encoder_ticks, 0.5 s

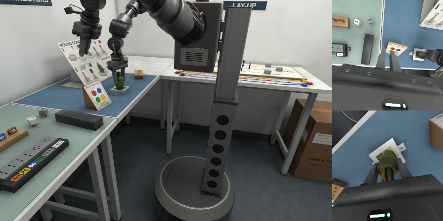R joints 109 -11 -127 89 -49 19 -150, 489 32 925, 0 0 -100, 33 95 0, 50. L joints 137 47 -121 130 -68 4 -16, 493 300 1135, 41 -4 -91, -10 -100 0, 13. Torso joints 755. Base. Camera -65 1027 1292, 23 -86 -45, -96 -27 1
3285,1919,601,3064,1489,2263,347,50,3608,2581,676,3524,1278,2093,1870,13,755,0,0,2048

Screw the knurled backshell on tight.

3216,1959,717,3043,1347,2204,1001,40,3608,2580,676,3524,1277,2093,1871,13,755,0,0,2048
